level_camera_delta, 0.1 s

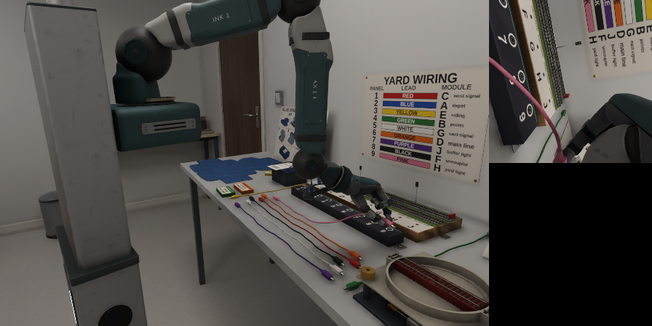R 329 328 690, 48 78 -40, 80 -21 55, 2, tips 15 34 124, 16 58 125, 7 44 68. Base. Camera 417, -1 24 97, 100 4 0

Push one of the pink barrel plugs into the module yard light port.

R520477526527512503498t501504499i501497499m500500499
